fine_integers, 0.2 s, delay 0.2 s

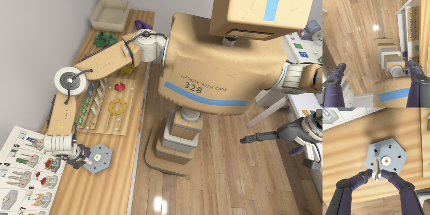R 423 -484 140, -1 0 -100, -99 14 0, 12, tips 0 -14 146, 0 15 146. L 294 184 533, 0 0 -100, 0 -100 0, 126, tips 0 75 146, 0 -74 147. Base. Camera 506 -143 972, -50 -4 -86, -23 97 8
42280,-48415,13962,20536,-23708,-35,1227,0,-1396,14558,0,1491,14606,29442,18362,53296,-31408,-14,25,12610,0,7455,14602,0,-7400,14657,0,0,0

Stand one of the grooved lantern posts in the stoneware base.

44170,-46137,12235,24019,-20165,7,33,0,-107,13997,0,-505,13725,29440,18354,53293,-31406,-15,30,12610,0,7455,14602,0,-7401,14657,9,-4,0
